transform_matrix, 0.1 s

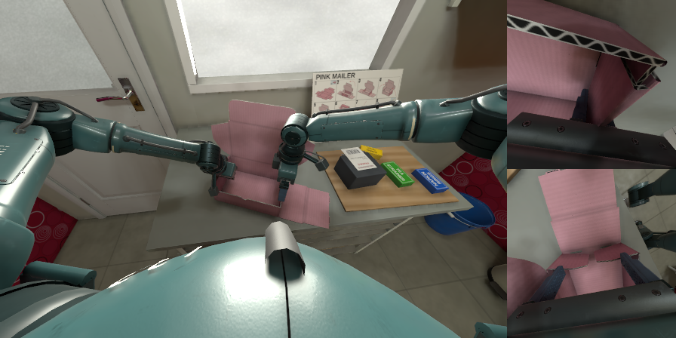R 444 -47 88, 0 0 -100, -99 13 0, 102. L 505 172 24, 43 -1 -90, 13 99 5, 14. Base. Head 7 49. Camera 103 9 534, 66 9 -75, 13 -99 0
right matrix: -0.130 -0.992 -0.003 0.444 -0.992 0.130 0.003 -0.047 -0.003 0.003 -1.000 0.088; gripper: 0.102
left matrix: -0.894 0.126 0.430 0.505 0.137 0.991 -0.005 0.172 -0.427 0.054 -0.903 0.024; gripper: 0.014
base: 0.000 0.000 0.000
head: 0.130 0.849

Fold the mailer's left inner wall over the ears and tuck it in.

right matrix: -0.123 -0.992 -0.006 0.442 -0.992 0.123 -0.010 -0.049 0.010 0.005 -1.000 0.077
left matrix: -0.895 0.120 0.429 0.504 0.137 0.991 0.009 0.178 -0.424 0.066 -0.903 0.004; gripper: 0.013
head: 0.132 0.849
